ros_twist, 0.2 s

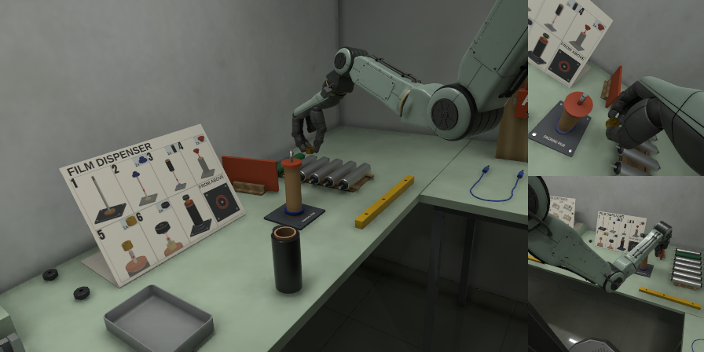R 635 307 190, -1 0 -100, 70 71 0, 15, tips 20 39 148, 31 73 150, 7 72 149, -13 52 68. Camera -444 449 538, 93 0 -37, -3 -100 -8

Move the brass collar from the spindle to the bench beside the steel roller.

twist: {linear: {x: 0.067, y: -0.055, z: -0.225}, angular: {x: 0.00, y: 0.01, z: -0.17}}
gripper: {position: 0.000}
thumb: {thumb_x: 0.000, thumb_y: 0.000, thumb_z: 0.000}
index: {index_x: 0.000, index_y: 0.000, index_z: 0.000}
middle: {middle_x: 0.000, middle_y: 0.000, middle_z: 0.000}
ring: {ring_x: 0.000, ring_y: 0.000, ring_z: 0.000}
